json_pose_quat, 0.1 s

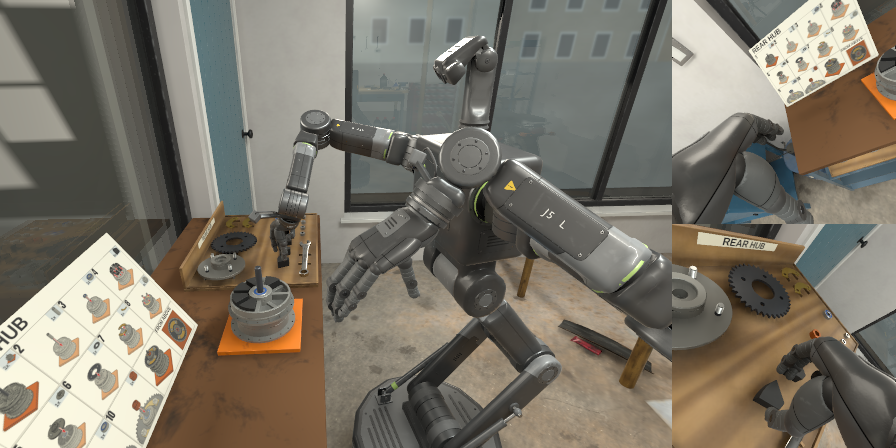R 447 -231 57, 0 0 -100, 20 -98 0, 44, tips 15 17 125, 24 76 125, 6 77 126, -10 41 66, -21 40 59. L 358 364 301, 0 -1 -100, -100 0 0, 96, tips 15 12 123, 21 -106 124, 4 -106 125, -13 -107 122, -28 -104 102. Base. Camera 511 765 617, -21 -88 -43, -97 23 0
{"right": {"position": [0.447, -0.231, 0.057], "rotation": [0.002, -0.995, -0.101, -0.001], "gripper": 0.044, "thumb": [0.015, 0.017, 0.125], "index": [0.024, 0.076, 0.125], "middle": [0.006, 0.077, 0.126], "ring": [-0.010, 0.041, 0.066], "little": [-0.021, 0.040, 0.059]}, "left": {"position": [0.358, 0.364, 0.301], "rotation": [0.002, 0.707, -0.707, 0.002], "gripper": 0.096, "thumb": [0.015, 0.012, 0.123], "index": [0.021, -0.106, 0.124], "middle": [0.004, -0.106, 0.125], "ring": [-0.013, -0.107, 0.122], "little": [-0.028, -0.104, 0.102]}, "base": [0.000, 0.000, 0.000]}

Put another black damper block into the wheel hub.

{"right": {"position": [0.447, -0.231, 0.039], "rotation": [-0.001, -0.995, -0.101, 0.002], "middle": [0.006, 0.076, 0.126]}, "left": {"position": [0.359, 0.364, 0.301], "rotation": [0.002, 0.707, -0.707, 0.001]}}
